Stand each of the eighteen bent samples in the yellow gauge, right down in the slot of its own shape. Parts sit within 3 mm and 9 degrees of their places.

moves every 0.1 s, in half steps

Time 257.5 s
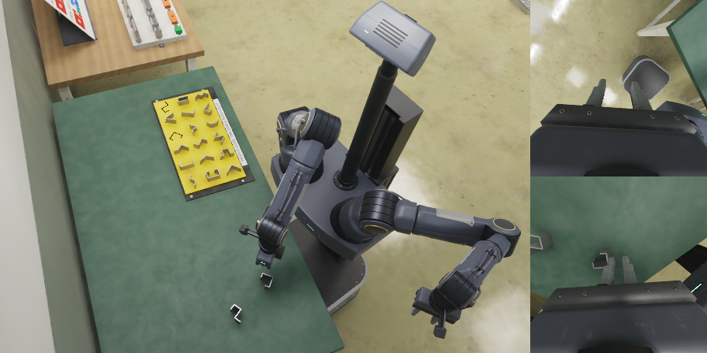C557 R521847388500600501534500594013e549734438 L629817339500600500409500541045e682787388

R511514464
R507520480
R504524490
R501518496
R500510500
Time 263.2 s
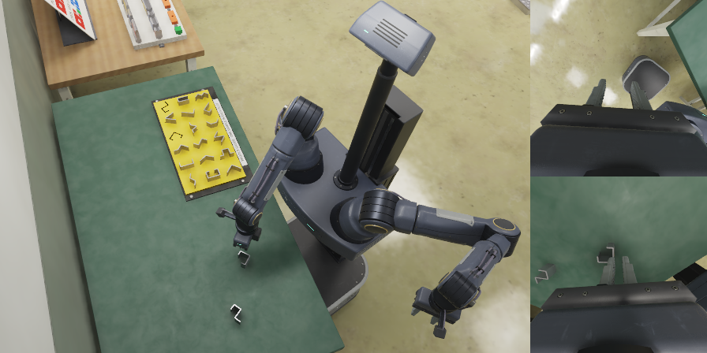C557 R502846404499600500534500594013e537729443 L629817339500600501409500541045e682786388

R502510486499516499500
R501518490499510499500
R501522496500506500500
R501522499
R500516500
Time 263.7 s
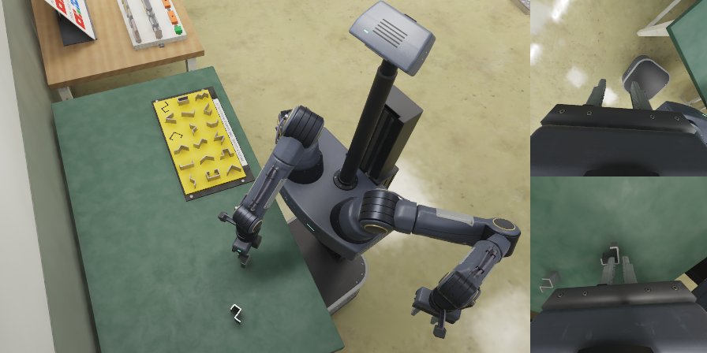C557 R503851401500600500543500590013e537733439 L629817339500600501409500541045e682786388

R499510501
hold
hold
hold
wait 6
R500508503
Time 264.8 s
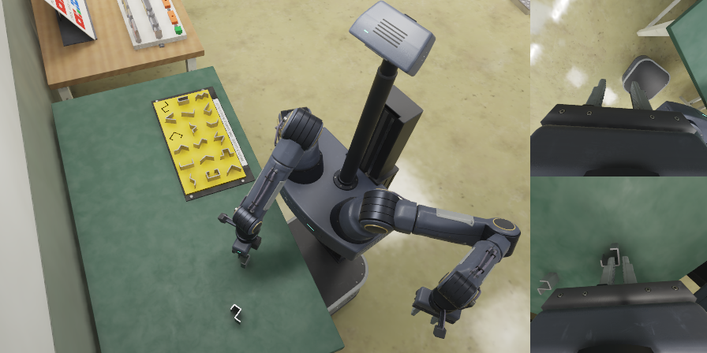C557 R503853401500600500543500590013e536734438 L629817339500600501409500541045e682786388

R500518503500502500500
R500526503
R499528501
R499524501
R501516501
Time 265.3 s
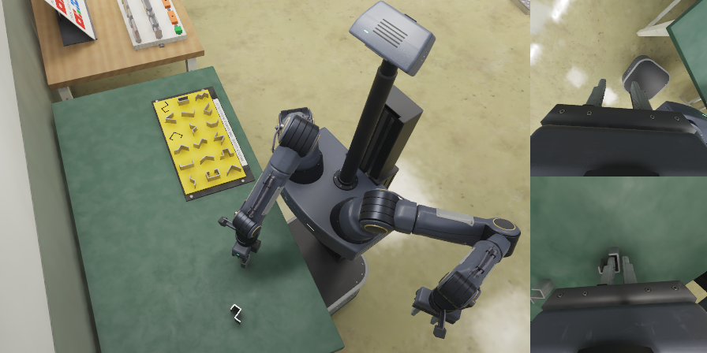C557 R503859401500600500544500590013e534737434 L629817339500600501409500541045e682786388

hold
R500500503
R500498503499500499487
hold
hold
